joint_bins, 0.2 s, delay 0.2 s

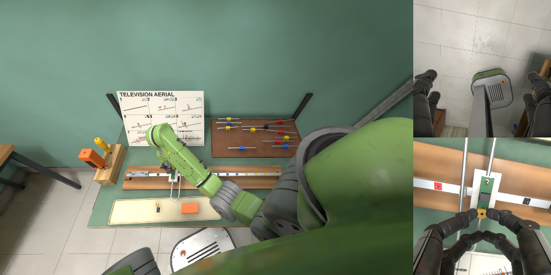R joints -25 -4 38 81 120 145 70, 465 -26 81, 7 -1 -100, 23 97 0, 10, tips 19 -13 146, 18 13 146, -18 7 143, -18 -6 144. L joints 100 -30 74 73 69 -158 132, 20 541 134, 0 0 -100, 96 -28 0, 126, tips 18 74 147, 18 -74 147, -18 -74 147, -18 74 147. Torso joints 798. Base. Head -25 55. Camera 97 -28 774, 52 -24 -82, -42 -91 0

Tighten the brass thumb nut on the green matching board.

128 131 122 132 113 144 178 0 128 128 128 128 128 128 128 128 128 128 127 128 128 128 128 128 128 128 128 255 128 128 128 128 128 128 128 128 128 128 128 128 128 128 128 128 128 128
